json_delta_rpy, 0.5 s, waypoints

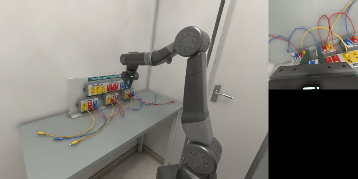R 568 235 1034, 30 10 -95, -29 96 0, 27. Base. Camera -253 387 1298, 92 -23 -31, -22 -97 8

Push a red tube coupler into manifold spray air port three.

{"arm": {"position": {"x": 23.1, "y": -113.7, "z": -31.2}, "rotation": {"roll": -0.2, "pitch": 0.3, "yaw": -16.5}}}
